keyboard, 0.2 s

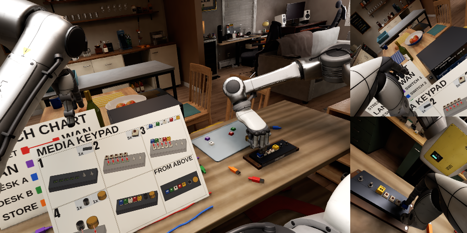R 241 463 623, 0 100 -1, 39 -1 -92, 12, tips 15 31 134, 17 71 135, 6 47 80, -11 43 71. L -276 183 473, 0 100 0, 35 0 -94, 104, tips 9 10 133, 25 -112 135, 7 -113 135, -11 -113 131. Base. Camera 516, -5 43 90, 99 13 0

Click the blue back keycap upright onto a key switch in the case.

-
